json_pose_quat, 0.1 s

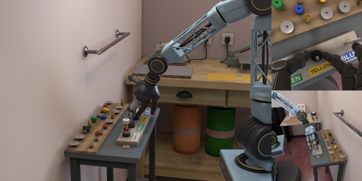R 519 -264 38, 34 -28 -90, -57 -82 4, 29, tips 0 -28 176, 30 95 176, 0 24 179, -30 95 176. Camera 495 1294 607, 2 -96 -28, -100 -2 0
{"arm": {"position": [0.519, -0.264, 0.038], "rotation": [0.085, 0.931, -0.287, 0.209], "gripper": 0.029, "thumb": [0.000, -0.028, 0.176], "index": [0.030, 0.095, 0.176], "middle": [0.000, 0.024, 0.179], "ring": [-0.030, 0.095, 0.176]}}

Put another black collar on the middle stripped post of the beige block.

{"arm": {"position": [0.519, -0.264, 0.039], "rotation": [0.083, 0.933, -0.279, 0.210], "thumb": [0.000, -0.029, 0.176], "middle": [0.000, 0.024, 0.178]}}
